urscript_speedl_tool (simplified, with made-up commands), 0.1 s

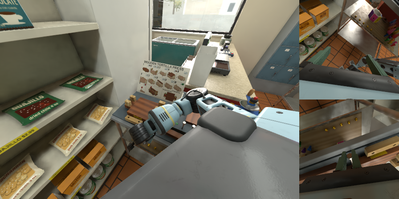R -23 562 324, 10 86 51, -87 -17 46, 16. L -250 642 -88, 21 67 71, 97 -20 -10, 110. Base. Head -34 41. Camera 1420, 0 66 75, 100 0 0

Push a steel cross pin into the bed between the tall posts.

right: speedl(in_tool([-0.033, -0.037, 0.011, 0.00, 0.00, 0.00]), a=5)
right: rq_move(255)
left: speedl(in_tool([0.000, 0.000, 0.000, 0.00, 0.00, 0.00]), a=5)
left: rq_move(0)
set_base([0.000, 0.000, 0.00])
set_head([0.00, 0.00])
